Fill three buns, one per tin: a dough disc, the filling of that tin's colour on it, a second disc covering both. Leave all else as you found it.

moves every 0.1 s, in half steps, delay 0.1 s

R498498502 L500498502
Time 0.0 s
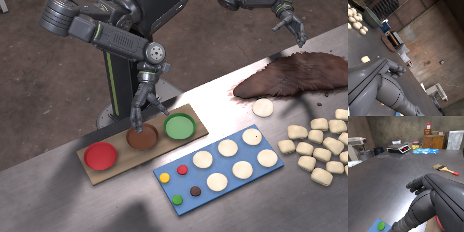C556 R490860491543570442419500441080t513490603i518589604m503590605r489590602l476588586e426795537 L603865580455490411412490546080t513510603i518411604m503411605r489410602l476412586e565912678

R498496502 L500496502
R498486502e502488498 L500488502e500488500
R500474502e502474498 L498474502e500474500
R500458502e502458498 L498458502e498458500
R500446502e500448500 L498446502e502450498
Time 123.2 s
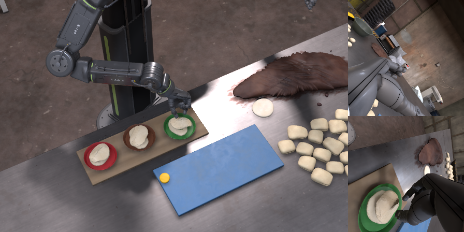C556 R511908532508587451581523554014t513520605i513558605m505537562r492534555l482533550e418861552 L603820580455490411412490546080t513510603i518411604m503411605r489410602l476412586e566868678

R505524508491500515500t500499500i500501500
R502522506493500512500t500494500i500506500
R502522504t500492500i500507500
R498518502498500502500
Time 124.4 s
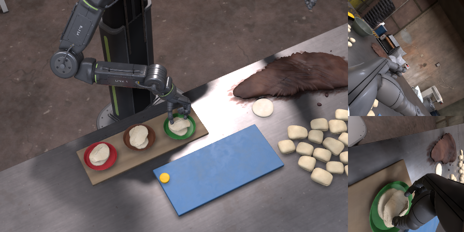C556 R509914530502585447579531553029t512510605i513568605m505537562r492534555l482533550e419861553 L603820580455490411412490546080t513510603i518411604m503411605r489410602l476412586e566868678

hold
hold
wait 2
R502492502500500498500t500498500i500502500
R504482504502500496500e500502502
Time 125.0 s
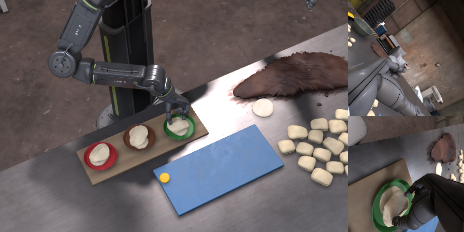C556 R508914529502585447579531553029t512510605i513568605m505537562r492534555l482533550e418861552 L603820580455490411412490546080t513510603i518411604m503411605r489410602l476412586e566868678

R504464504507502490500t500495500i500505500
R502448506511502485500t500498500i500502500
R496430506514504479500t500495500i500505500
R487416507514504477500t500497500i500503500
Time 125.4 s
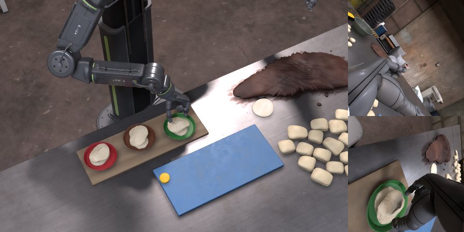C556 R509908530507587451581524553035t512507605i513572606m505537562r492534555l482533550e416858551 L603820580455490411412490546080t513510603i518411604m503411605r489410602l476412586e566868678

R477408510516504475500t500494500i500506500e444446492
R469408512516502475500t500497500i500503500e438438497
R467418514514502479500t500494500i500505500
R467432514509502485500
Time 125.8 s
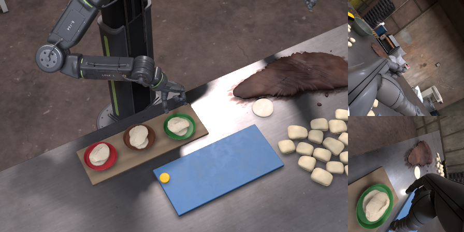C556 R506893532518589458584508553042t512502605i513577606m505537562r492534555l482533550e406849551 L603820580455490411412490546080t513510603i518411604m503411605r489410602l476412586e566868678

R475452512507504490500
R481468509505504492500
R490482505
hold
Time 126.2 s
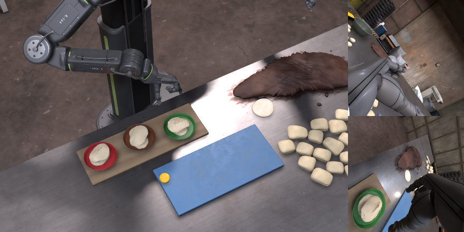C556 R502885534523589461586500552048t512498605i513581606m505537562r492534555l482533550e401844552 L603820580455490411412490546080t513510603i518411604m503411605r489410602l476412586e566868678

hold
hold
R498500502
hold
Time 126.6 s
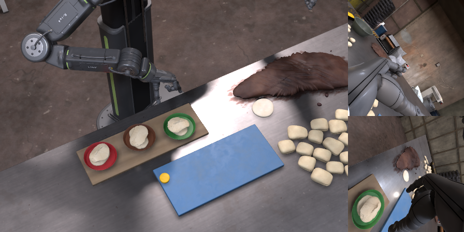C556 R502885534523589462586500551048t512498605i513581606m505537562r492534555l482533550e401844553 L603820580455490411412490546080t513510603i518411604m503411605r489410602l476412586e566868678

hold
hold
hold
hold
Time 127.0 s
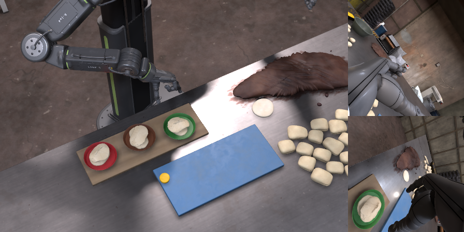C556 R502885534523589462586500551048t512498605i513581606m505537562r492534555l482533550e401844553 L603820580455490411412490546080t513510603i518411604m503411605r489410602l476412586e566868678

hold
hold
hold
hold
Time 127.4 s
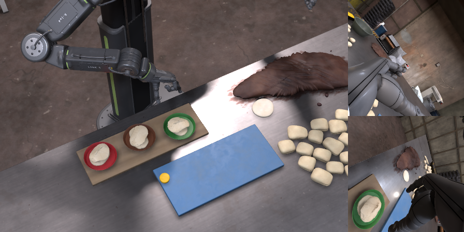C556 R502885534523589462586500551048t512498605i513581606m505537562r492534555l482533550e401844553 L603820580455490411412490546080t513510603i518411604m503411605r489410602l476412586e566868678

done
